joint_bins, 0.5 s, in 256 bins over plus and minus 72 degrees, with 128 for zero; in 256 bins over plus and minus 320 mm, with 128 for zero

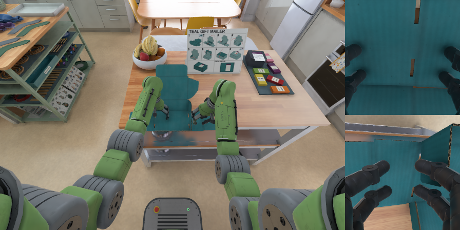R joints 2 4 40 70 139 144 29, 536 -149 65, 4 26 -96, -14 96 25, 30, tips 18 -23 147, 18 23 147, -18 23 147, -18 -23 146. L joints -12 20 43 32 38 -115 -40, 600 90 17, 1 0 -100, -1 100 0, 99, tips 18 58 146, 18 -57 146, -18 -57 147, -18 58 147. Torso joints 797. Base. Head 0 55. Camera 100 -2 733, 58 0 -82, 0 -100 0

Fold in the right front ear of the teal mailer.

109 143 134 110 94 137 137 60 128 128 128 128 128 128 128 128 128 128 128 128 128 128 128 128 128 128 128 197 128 128 128 128 128 128 128 128 128 128 128 128 128 128 128 128 128 128
